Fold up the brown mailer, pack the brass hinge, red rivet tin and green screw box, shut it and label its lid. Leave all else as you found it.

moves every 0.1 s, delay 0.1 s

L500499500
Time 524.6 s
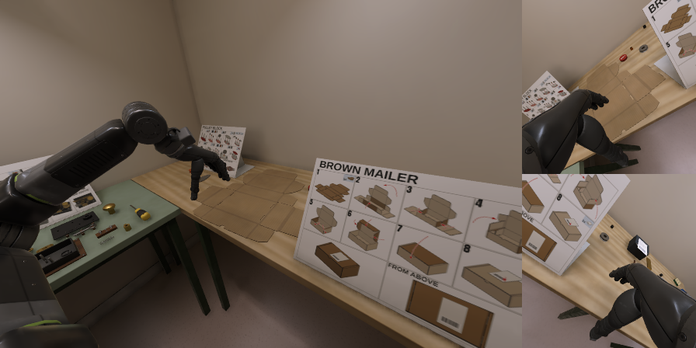C526 R617581256500600500557500582096t515488623i521606624m504606625r487607622l472604602e622560164 L461557361500600500443500418096t515512623i521394624m504394625r487393622l472396602e387541302 E536519

R500497499 L500497499
R500492499e499496500 L500492499e499492498
R500485499e499490500 L499485498e498482496
R499479499501500500500e498484500 L499478498501500500500e497472494
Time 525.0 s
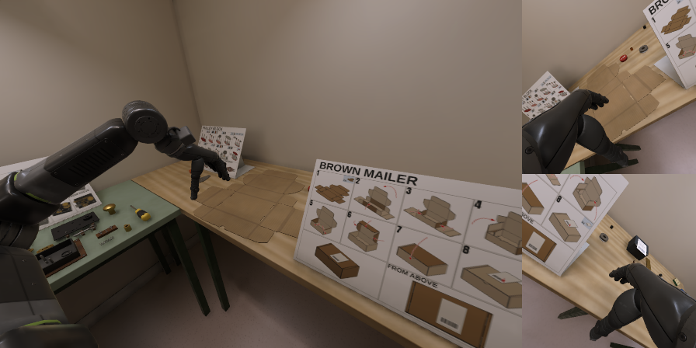C526 R617580256500600500557500582096t515488623i521606624m504606625r487607622l472604602e622561165 L461557361500600500443500418096t515512623i521394624m504394625r487393622l472396602e388542302 E536519

R499475499e498481501 L499475498e498466493
R500470499e499479503 L500470499e499461492
R501473500e499480503 L501473500e500465494
R501477500e499482502 L501476501e500469495
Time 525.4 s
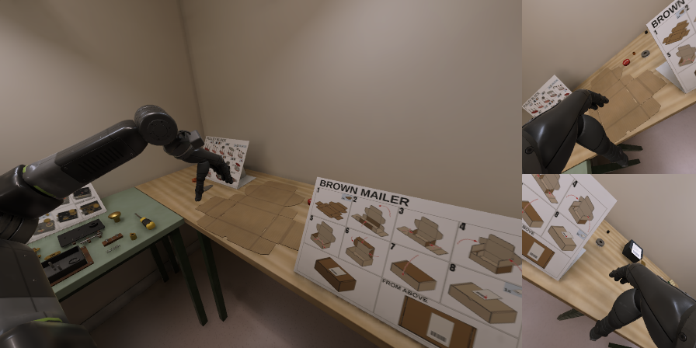C524 R621580261500600501557499582096t515488623i521606624m504606625r487607622l472604602e625565170 L465556366500600501443501418096t515512623i521394624m504394625r487393622l472396602e391539305 E536519

R501480500e498483501 L501480501500500499500e499474496
R500479500e498481501 L500479500e499473496
R500478500e498480501 L500478500e499472496
R501479500e498480500 L500479500e500472497
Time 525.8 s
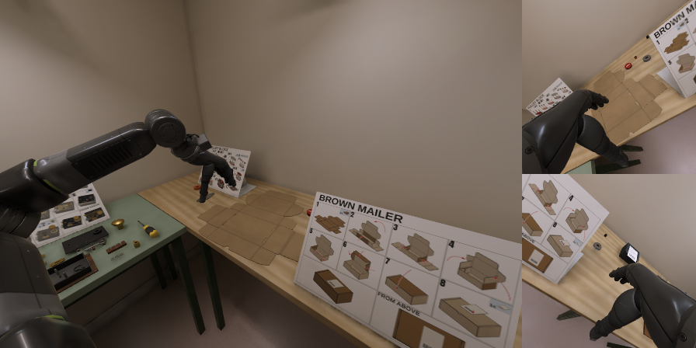C522 R623581264500600501557500582096t515488623i521606624m504606625r487607622l472604602e627567174 L468557370501600501443501418096t515512623i521394624m504394625r487393622l472396602e393536306 E536519

R501479500e498480501 L501479500e500472498
R500478501e498479501 L501477501e501471498
R500477501e499478501 L501476501e501471498
R501479500e499479501 L501478501e501474499
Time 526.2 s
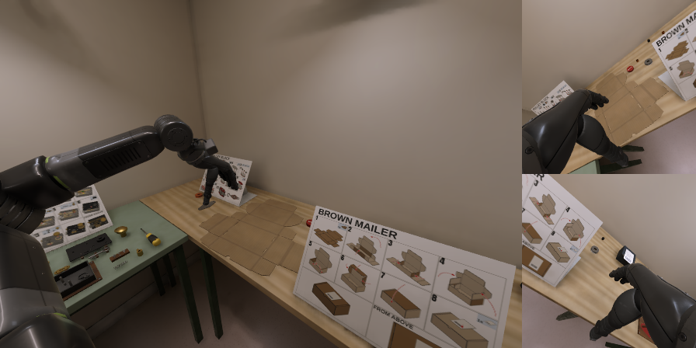C521 R626582268500600501558500582096t515488623i521606624m504606625r487607622l472604602e629569178 L470558373501600501443501418096t515512623i521394624m504394625r487393622l472396602e396535309 E536519

R501481500e499481500 L501481500e501477499
R501482500e499482501 L501482500e501478500
R501481501e499482502 L501481500e500477500
R501480501499500500500e499480501 L501479501500500501500e500476501
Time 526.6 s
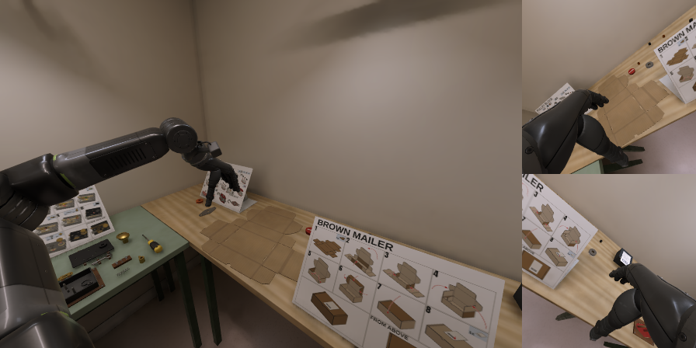C520 R627583270500600500558500582096t515488623i521606624m504606625r487607622l472604602e629569180 L472559375501600501442501418096t515512623i521394624m504394625r487393622l472396602e397533310 E536519

R500482500e499479499 L501482501e500477501
R501487500e499483498 L500487501499500500500e499483501
R501493500e499492499 L500494500
Re500498501
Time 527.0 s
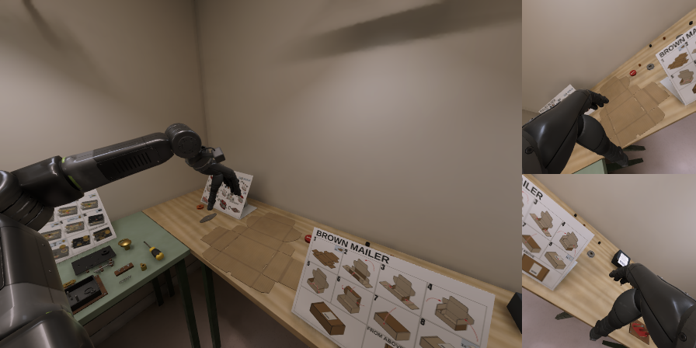C519 R628586271500600500558500582096t515488623i521606624m504606625r487607622l472604602e630571181 L473562377500600500442500418096t515512623i521394624m504394625r487393622l472396602e398533311 E536519

hold
hold
hold
R500499500
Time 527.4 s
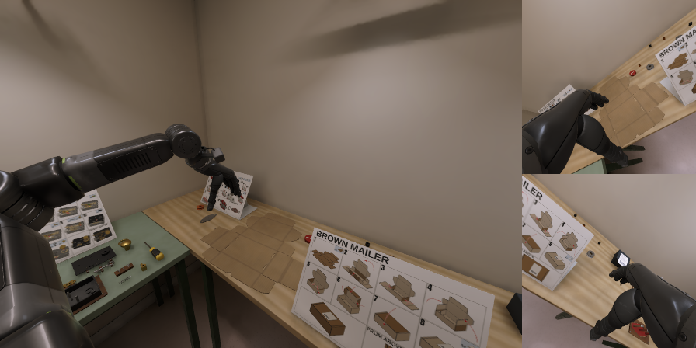C519 R628585271500600499558500582096t515488623i521606624m504606625r487607622l472604602e630570181 L473562377500600500442500418096t515512623i521394624m504394625r487393622l472396602e398533311 E536519

B500501500
B500504499
B501511497
B502518494
B503526492
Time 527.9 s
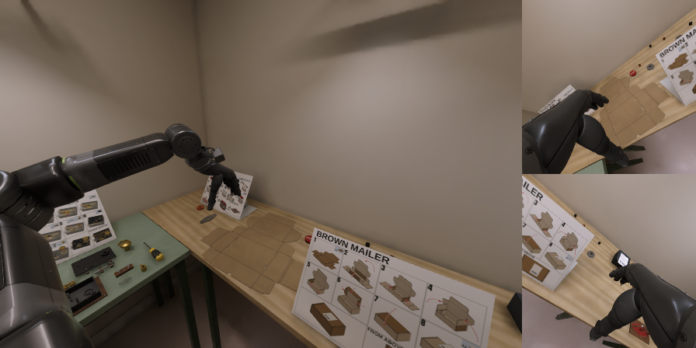C519 R628586271500600500558500582096t515488623i521606624m504606625r487607622l472604602e629570182 L472562377500600500442500418096t515512623i521394624m504394625r487393622l472396602e397533312 E536519

B504532491
B505539490
B505544488
B506549486
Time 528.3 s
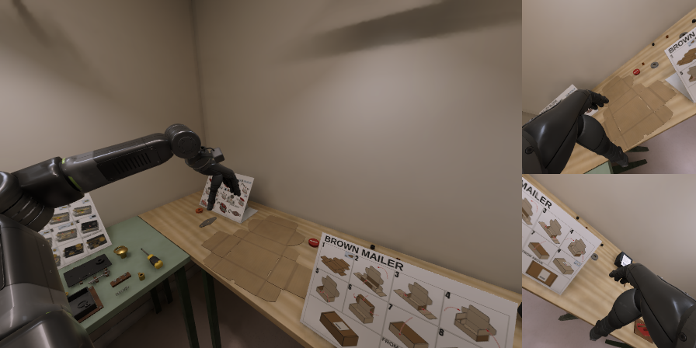C519 R628586272500600500558500582096t515488623i521606624m504606625r487607622l472604602e630570182 L472562377500600500442500418096t515512623i521394624m504394625r487393622l472396602e397533312 E536519

B507554484
B507558483
B507562482
B508564482
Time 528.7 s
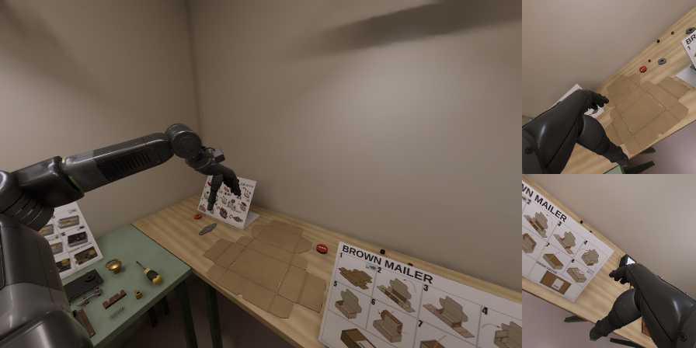C519 R628586271500600500558500582096t515488623i521606624m504606625r487607622l472604602e629570182 L472562377500600500442500418096t515512623i521394624m504394625r487393622l472396602e397533312 E536519

B508566481
B508566481
R501500500 B508567481
B509568481
